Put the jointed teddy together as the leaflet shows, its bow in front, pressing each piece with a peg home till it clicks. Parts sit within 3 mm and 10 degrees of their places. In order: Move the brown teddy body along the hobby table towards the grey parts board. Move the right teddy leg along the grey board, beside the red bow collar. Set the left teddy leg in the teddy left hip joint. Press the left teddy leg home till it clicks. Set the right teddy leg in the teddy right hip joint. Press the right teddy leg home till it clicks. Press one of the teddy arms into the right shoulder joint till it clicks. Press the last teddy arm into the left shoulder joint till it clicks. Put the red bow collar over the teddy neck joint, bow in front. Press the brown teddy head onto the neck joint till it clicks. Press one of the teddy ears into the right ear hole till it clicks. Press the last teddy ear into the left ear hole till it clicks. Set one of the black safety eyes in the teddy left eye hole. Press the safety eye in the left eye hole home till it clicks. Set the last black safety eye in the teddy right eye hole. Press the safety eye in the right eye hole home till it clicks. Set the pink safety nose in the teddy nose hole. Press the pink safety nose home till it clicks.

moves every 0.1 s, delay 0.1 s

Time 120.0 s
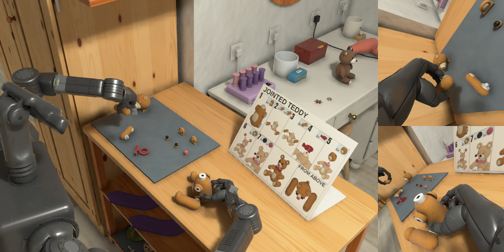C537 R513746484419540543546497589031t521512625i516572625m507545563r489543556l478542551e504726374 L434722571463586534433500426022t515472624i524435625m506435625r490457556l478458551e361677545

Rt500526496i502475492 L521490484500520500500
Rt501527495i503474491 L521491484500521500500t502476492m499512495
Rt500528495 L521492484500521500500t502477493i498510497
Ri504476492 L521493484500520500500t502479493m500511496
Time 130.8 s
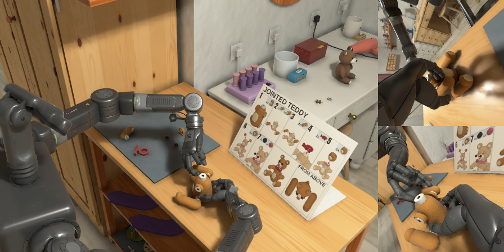C537 R513746484419540543546497589031t519512625i514571625m507545563r490543556l478542551e505726374 L506732501543587475549501587046t515483625i524424626m506419626r490459564l478460557e427686531

L508480529508488500500m500505500r500500502
L514483535510484500500m500506500r500501501
L516485538510482500500
L516485539510481500500l501501501
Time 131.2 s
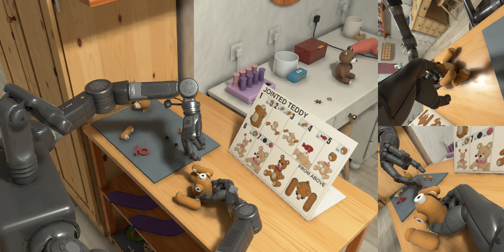C537 R513746484419540543546497589031t519512625i514572625m507545563r490543556l478542551e505727374 L508723513546588493532491594044t515483625i524424626m506423626r490460566l478460559e426680532

L514485538509481500500e487481507
Rt501522497i503480495 L513484538509481500500
L511484537508481499500
L509484537507480499500
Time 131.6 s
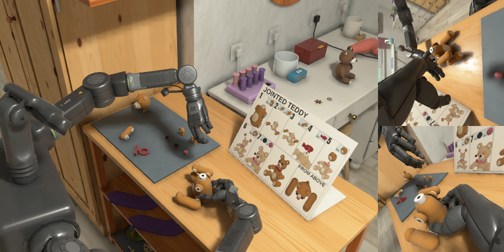C537 R513746484419540543546497589031t519512625i514572625m507545563r490543556l478542551e505726374 L513717530545588516507479598044t515483625i524424626m506424626r490460566l479461560e425673531

L507484537506480499500
L506483537506480499500
L505483536506480499500
L504483535505480499500
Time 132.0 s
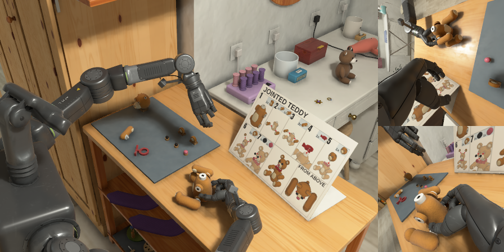C537 R513746484419540543546497589031t520512625i514572625m507545563r490543556l478542551e505726374 L514710545539585535479471593044t515483625i524424626m506424626r490460566l479461560e425669531

L503484533504479499500e487487506
L502484533504479499500e487486505
L500484532504479498500e486486507
L499484532503480498500
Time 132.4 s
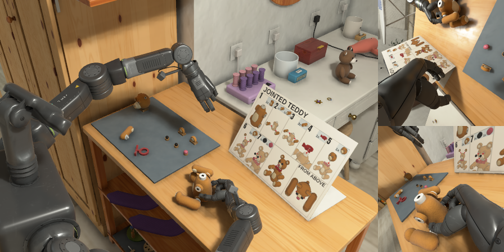C537 R513746484419540543546497589031t520512625i514572625m507545563r490543556l478542551e505727373 L514702559528582549453467582044t515483625i524424626m506424626r490460566l479461560e425664529

L498485531502480498500
Rt501521497i503481495 L497486530502479498500
L497486529502479497500
Ri503480495 L496486527502480497500
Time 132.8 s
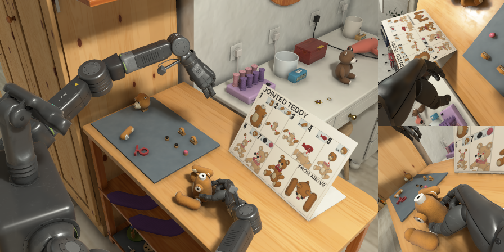C537 R513746484419540543546497589031t520512625i515572625m507545563r490543556l478542551e505726373 L511696571515580558431467564044t515483625i524424626m506424626r490460566l479461560e425662528

Rt501522497i503478494 L495487526501479497500
R502502500 L494488525501479497500
L494488524501479496500
Ri503480495 L494488523500480496500
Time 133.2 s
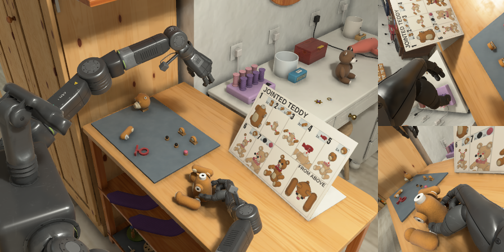C537 R513746484419540543546497589031t520512625i515572625m507545563r490543556l478542551e505726373 L507691581501579561414470541044t515483625i524424626m506424626r490460566l479461560e425659527

L494489522500480496500
L493491521500480496500
L493491520500480495500
L492491519499479495500
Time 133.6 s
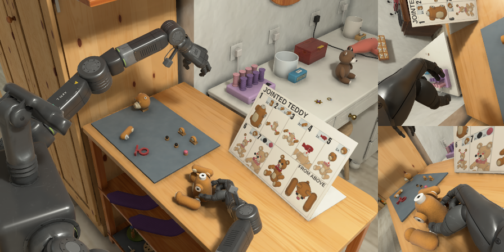C537 R513746484419540543546497589031t520512625i515572625m507545563r490543556l478542551e505727373 L502686589489580559404476516044t515483625i524424626m506424626r490460566l479461560e426658526

L492492517499480495500e489491505
L493493516499480494500
L493494515499480494500
L492495514499480494500
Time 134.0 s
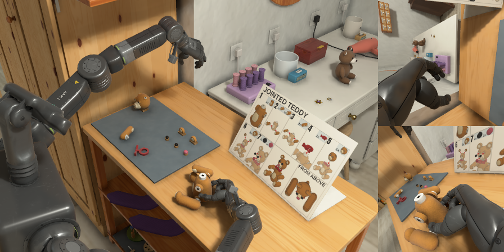C537 R513746484419540543546497589031t520512625i515572625m507545563r490543556l478542551e505727373 L498683595480582553402484488044t515483625i524424626m506424626r490460566l479461560e426656525

L493495513499481494500
L492496513499480493500
L492498512499480493500
L492498510498480493500
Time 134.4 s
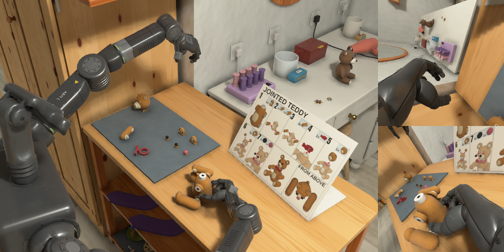C537 R513746484419540543546497589031t520512625i515572625m507545563r490543556l478542551e505726373 L493681600474585545408492462044t515483625i524424626m506424626r490460566l479461560e425655525

L492499509498481493500
L492500508498481493500
L491502508498481493500
L490503507498480493500
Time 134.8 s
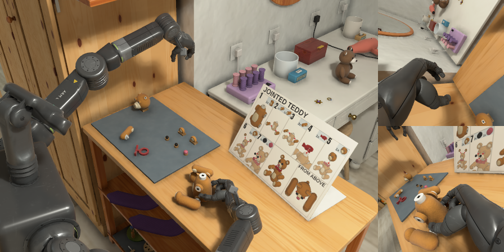C537 R513746484419540543546497589031t520512625i515572625m507545563r490543556l478542551e505726373 L488681602472589536421500439044t515483625i524424626m506424626r490460566l479461560e424655526

L490503506499480493500
L490504505498481493500
L490506505498481492500
L489508504498480493500
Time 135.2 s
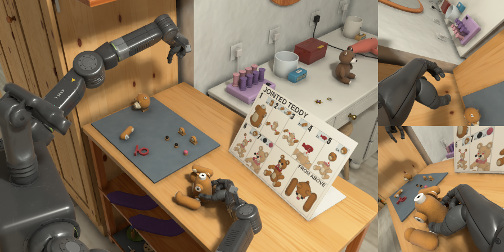C537 R513746484419540543546497589031t520512625i515572625m507545563r490543556l478542551e505727373 L483683604473593526441505420044t515483625i524424626m506424626r490460566l479461560e421654528

L489509503498481493500
L489510502498481493500e479502514
L488511501498481493500
L487513500498480494500
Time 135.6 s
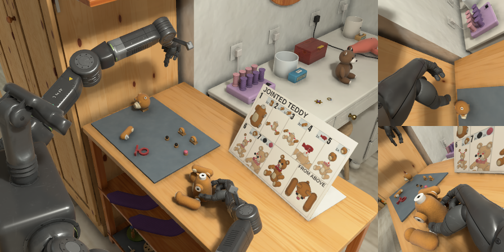C537 R513746484419540543546497589031t520512625i515572625m507545563r490543556l478542551e505727373 L477686604478596516465508407044t515483625i524424626m506424626r490460566l479461560e417655531

L487514500498480494500
L487516499497480494500
L486518498497480494500
L485520497497480495500
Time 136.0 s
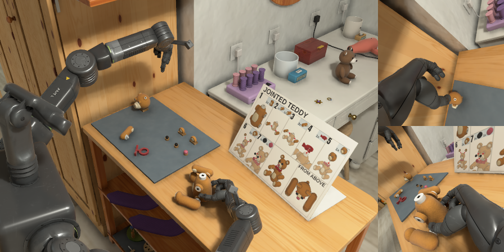C537 R513746484419540543546497589031t520512625i515572625m507545563r490543556l478542551e505727373 L471692603483598508493507400044t515483625i524424626m506424626r490460566l479461560e413656533

L484521495497480496500
L483523494497479497500
L483524493497479497500
L483526492497479497500e481503510
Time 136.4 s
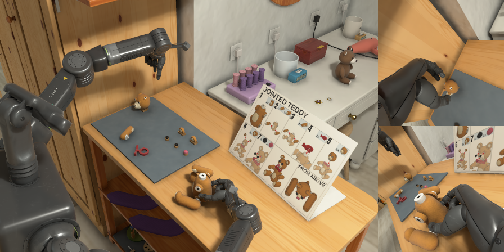C537 R513746484419540543546497589031t520512625i515572625m507545563r490543556l478542551e505727373 L464701601488599500522503402044t515483625i524424626m506424626r490460566l479461560e410658536

L483527490497480498500e480504510
L482527488497480499500
L482529486496480500500
L481531485496479501500
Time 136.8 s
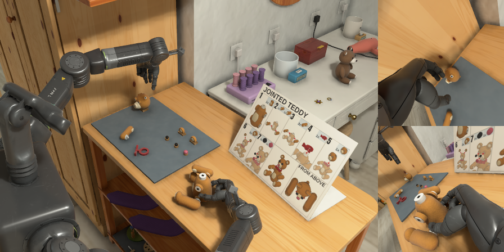C537 R513746484419540543546497589031t520512625i515572625m507545563r490543556l478542551e504726374 L456711596492600494548498412044t515483625i524424626m506424626r490460566l479461560e406661538

L481532483496479501500
L480533481496479502500
L479534479496480503500e482511510
L479534477496480505500
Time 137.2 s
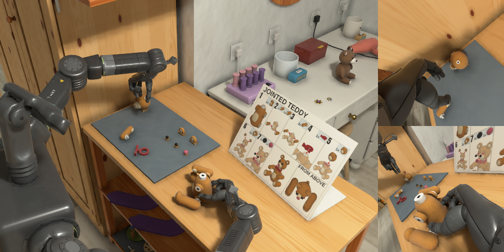C537 R513746484419540543546497589031t520512625i515572625m507545563r490543556l478542551e505726374 L448724589494599487571495430044t515483625i524424626m506424626r490460566l479461560e402666541

L479533476496481506500
L480531475496482506500
L485524480497486505500
L494512490
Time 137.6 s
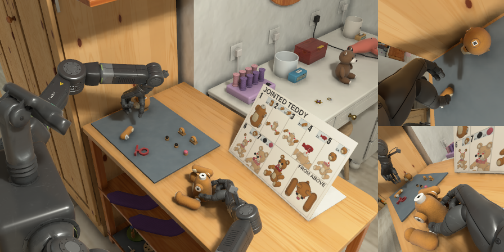C537 R513746484419540543546497589031t520512625i515572625m507545563r490543556l478542551e505726373 L439736579491598480587498451044t515483625i524424626m506424626r490460566l479461560e400671543

hold
L502501500500500501500
hold
L500502500500499501500
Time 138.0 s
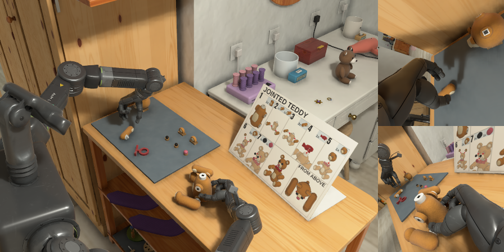C537 R513746484419540543546497589031t520512625i515572625m507545563r490543556l478542551e505726373 L438738577490597479589499454044t515483625i524424626m506424626r490460566l479461560e400671543

L497510495499497501500
L494517490499494502500
L495515491
L499506496499498501500
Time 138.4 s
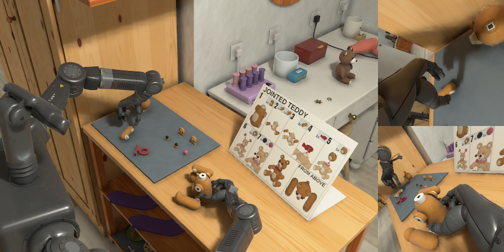C537 R513746484419540543546497589031t520512625i515572625m507545563r490543556l478542551e505726373 L436742575489597478591500459044t515483625i524424626m506424626r490460566l479461560e399673543

hold
hold
hold
L501509497
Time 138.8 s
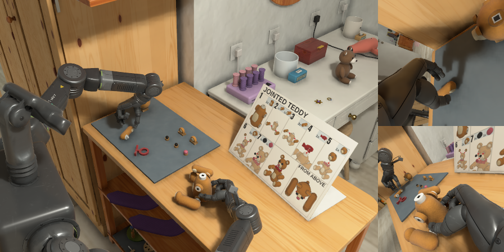C537 R513746484419540543546497589031t520512625i515572625m507545563r490543556l478542551e505726373 L435743574489597477591500459044t515483625i524424626m506424626r490460566l479461560e399673543

L500516494e490502503
L499518494500501501500
L500514496
hold
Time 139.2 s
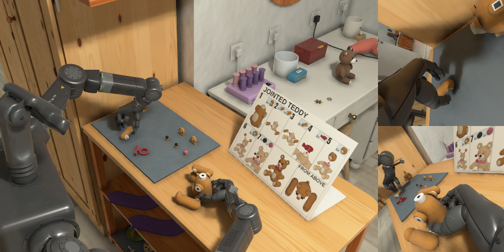C537 R513746484419540543546497589031t520512625i515572625m507545563r490543556l478542551e505726374 L435748572489597477591501459044t515483625i524424626m506424626r490460566l479461560e399675543

hold
L502501500
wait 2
Lt500494500i500506500m500506500
Lt500489500i500512500m500512500
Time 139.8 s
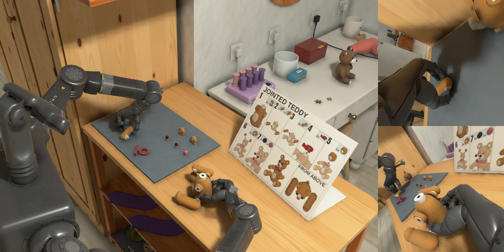C537 R513746484419540543546497589031t520512625i515572625m507545563r490543556l478542551e505726374 L435749572489597477591501459042t515482625i524425626m506425626r490460566l479461560e399675544

Lt500494500i500506500m500505500
Lt500487497i499506498m500506498r500499499l500500499
Lt502473491i498513496m499513495r500500497l500500498
Lt504459481i497521492m499521490l501500497
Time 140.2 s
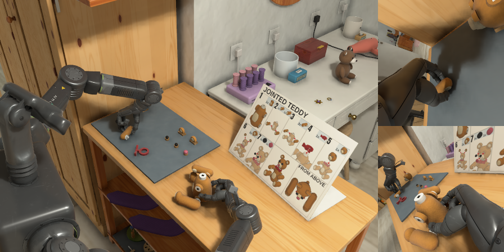C537 R513746484419540543546497589031t520512625i515572625m507545563r490543556l478542551e505726374 L435749572489597477591501459023t515471624i523433625m506433625r490460565l479461559e399675544

L501497500499501500500t505459480i497523492m499522490r500500497
L502488500498503499500r500500497l501499497
L503484500497507498500t505462482i498521493m498520491r500500497
L503485499495511497500t504465484i499519493m498518492r500500497l500500498
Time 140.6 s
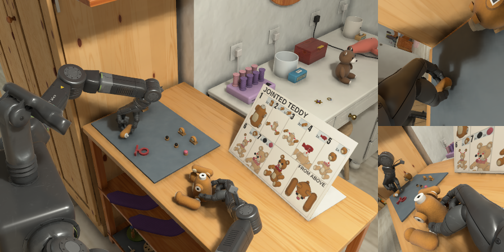C537 R513746484419540543546497589031t520512625i515572625m507545563r490543556l478542551e505726374 L435745572489596475589498454021t515471624i523434625m507434625r491460561l479460555e398673544

L504490498492515497500t503470488i499516495m499515494r500500497l500500498
L506491498491516497500t503474490i499514496m500513495l500500498
L507491496491517497500t502478492i498512496m500511495r500499497l500499498
L508491495491518496500t502481494i498510497m499510496l500499498
